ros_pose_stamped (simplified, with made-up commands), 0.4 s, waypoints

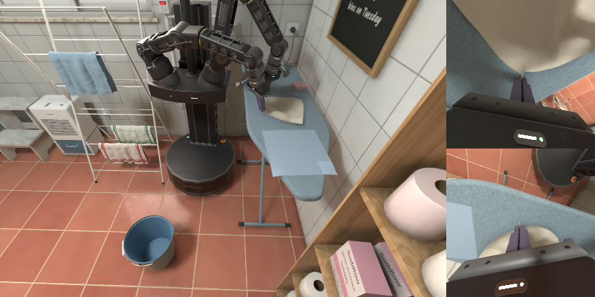R 284 433 919, -16 26 -95, -79 -61 -3, 2. L 105 438 895, -14 -15 -98, 67 -74 2, 2. Camera 1143 380 1467, -71 -11 -70, -16 99 -1
right_pose: {position: {x: 0.2836, y: 0.4333, z: 0.9189}, orientation: {x: -0.887, y: 0.436, z: 0.132, w: 0.080}}
right_gripper: {position: 0.0017}
left_pose: {position: {x: 0.1048, y: 0.4377, z: 0.8948}, orientation: {x: 0.928, y: 0.357, z: -0.096, w: 0.046}}
left_gripper: {position: 0.0017}

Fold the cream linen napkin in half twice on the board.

right_pose: {position: {x: 0.2855, y: 0.4331, z: 0.9316}, orientation: {x: -0.919, y: 0.385, z: 0.024, w: 0.085}}
right_gripper: {position: 0.0028}
left_pose: {position: {x: 0.0988, y: 0.4407, z: 0.9086}, orientation: {x: 0.952, y: 0.302, z: -0.029, w: 0.046}}
left_gripper: {position: 0.0029}
